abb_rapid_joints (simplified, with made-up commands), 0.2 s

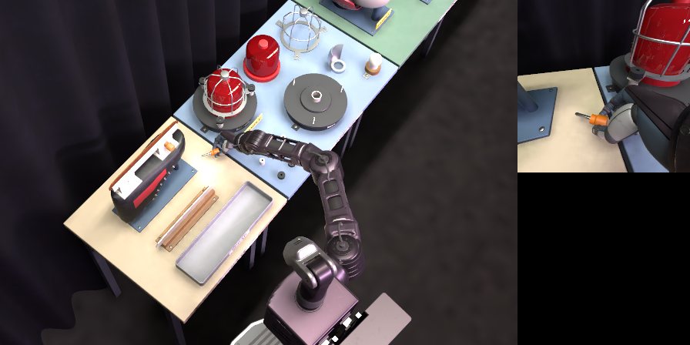R joints 69 43 -94 58 -96 22 -122, 660 -251 24, 18 56 -81, 89 -44 -11, 7, tips 13 25 104, 13 53 105, 5 38 53, -9 36 47, -18 35 43. Torso joints 635. Base. Camera -134 424 1922, 30 -34 -89, -69 -72 4
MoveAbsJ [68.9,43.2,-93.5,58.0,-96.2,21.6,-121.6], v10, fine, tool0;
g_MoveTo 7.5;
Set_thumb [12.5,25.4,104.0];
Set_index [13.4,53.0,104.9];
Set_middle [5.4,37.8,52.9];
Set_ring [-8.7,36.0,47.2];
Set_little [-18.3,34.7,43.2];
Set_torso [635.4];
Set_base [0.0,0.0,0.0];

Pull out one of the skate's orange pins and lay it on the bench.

MoveAbsJ [68.0,42.4,-93.4,56.6,-95.8,20.8,-122.4], v50, fine, tool0;
g_MoveTo 0.0;
Set_thumb [16.6,55.4,90.0];
Set_index [18.5,24.1,89.9];
Set_middle [5.4,37.3,53.6];
Set_ring [-8.8,36.2,47.0];
Set_little [-18.0,34.7,43.3];
Set_base [-0.1,0.0,0.0];
